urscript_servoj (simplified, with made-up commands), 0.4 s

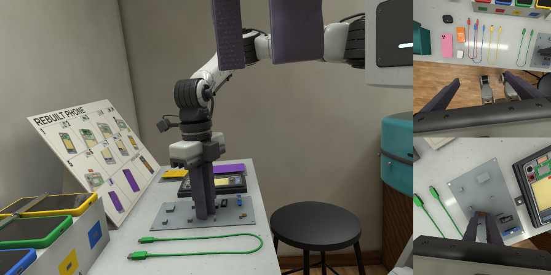R joints 103 55 -118 110 -89 71 -79, 429 -268 17, 0 0 -100, -74 -67 0, 19. L joints 133 29 -103 90 -53 99 -120, 422 126 326, 0 0 -100, 0 -100 0, 128. Torso joints 273. Camera 494 344 313, -14 -97 -21, -98 16 -11
right: servoj([1.7921, 0.9553, -2.0509, 1.9155, -1.5497, 1.2444, -1.3840])
right: rq_move(217)
left: servoj([2.3176, 0.5003, -1.7942, 1.5660, -0.9240, 1.7285, -2.0975])
left: rq_move(0)
set_torso([0.273])

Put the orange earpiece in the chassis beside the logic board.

right: servoj([1.8371, 1.0057, -2.0276, 1.9209, -1.5148, 1.3022, -1.4869])
right: rq_move(223)
left: servoj([2.3179, 0.4990, -1.7941, 1.5656, -0.9238, 1.7286, -2.0967])
